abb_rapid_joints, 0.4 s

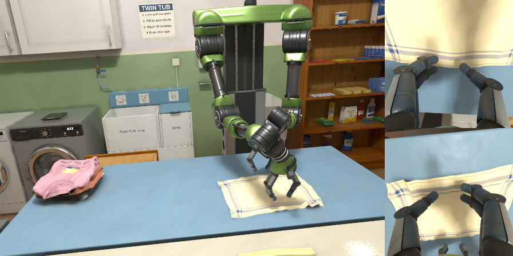R joints -10 30 69 38 -91 103, 642 -62 905, 1 -3 -100, 1 -100 3, 41, tips 0 -29 144, 12 30 146, -12 29 146. L joints -32 3 106 33 -86 127, 419 -60 903, 0 0 -100, 1 -100 0, 40, tips 0 29 145, 12 -28 146, -12 -28 147. Torso joints 677. Base. Camera 1482 -431 1458, -95 7 -31, 9 99 -6
T_ROB_R: MoveAbsJ [-9.6,30.3,69.0,37.7,-91.0,102.5], vmax, fine, tool0;
T_ROB_R: g_MoveTo 41.3;
T_ROB_R: Set_thumb [0.0,-28.9,144.4];
T_ROB_R: Set_index [11.5,29.7,145.9];
T_ROB_R: Set_middle [-11.5,29.2,145.8];
T_ROB_L: MoveAbsJ [-32.0,3.4,106.4,33.1,-85.9,127.1], vmax, fine, tool0;
T_ROB_L: g_MoveTo 39.8;
T_ROB_L: Set_thumb [0.0,28.9,145.0];
T_ROB_L: Set_index [11.5,-27.9,146.3];
T_ROB_L: Set_middle [-11.5,-28.2,146.6];
Set_torso [677.3];
Set_base [0.0,0.0,0.0];

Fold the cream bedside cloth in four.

T_ROB_R: MoveAbsJ [-8.4,29.7,69.4,37.8,-91.7,101.6], vmax, fine, tool0;
T_ROB_R: g_MoveTo 36.8;
T_ROB_R: Set_thumb [0.0,-30.3,145.4];
T_ROB_R: Set_index [11.5,29.4,146.1];
T_ROB_R: Set_middle [-11.5,29.0,146.1];
T_ROB_L: MoveAbsJ [-32.8,4.0,105.3,33.2,-84.9,127.6], vmax, fine, tool0;
T_ROB_L: g_MoveTo 41.7;
T_ROB_L: Set_thumb [0.0,29.8,145.2];
T_ROB_L: Set_index [11.5,-28.6,146.5];
T_ROB_L: Set_middle [-11.5,-28.9,146.8];
Set_base [0.0,0.1,0.0];
